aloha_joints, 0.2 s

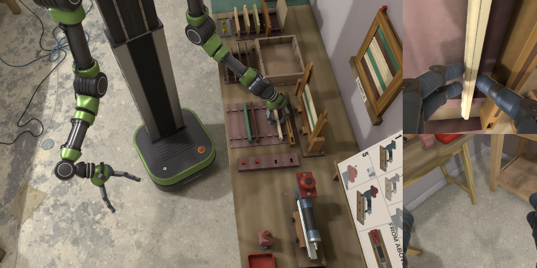R joints 43 6 74 62 -106 7, 516 -348 186, 74 37 -56, 41 -91 -6, 126, tips 0 -75 146, 12 74 147, -12 74 147. L joints 26 -2 68 -46 -21 -98, 478 419 26, 37 -2 -93, 42 90 15, 13, tips 0 16 145, 12 -15 146, -12 -15 146. Torso joints 842. Base. Camera 1074 -216 1395, -46 18 -87, 48 88 -7
[0.455, -0.041, 1.181, -0.807, -0.373, -1.707, 0.11, 0.000, 0.016, 0.145, 0.012, -0.015, 0.146, -0.012, -0.015, 0.146, 0.742, 0.097, 1.291, 1.079, -1.856, 0.116, 1.00, 0.000, -0.075, 0.146, 0.012, 0.074, 0.147, -0.012, 0.074, 0.147, 0.842, 0.000, 0.000, 0.000]

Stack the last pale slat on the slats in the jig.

[0.454, -0.039, 1.170, -0.822, -0.368, -1.690, 0.09, 0.000, 0.016, 0.146, 0.012, -0.014, 0.147, -0.012, -0.014, 0.146, 0.742, 0.096, 1.291, 1.079, -1.856, 0.116, 1.00, 0.000, -0.075, 0.146, 0.012, 0.074, 0.147, -0.012, 0.074, 0.147, 0.841, 0.000, 0.000, 0.000]
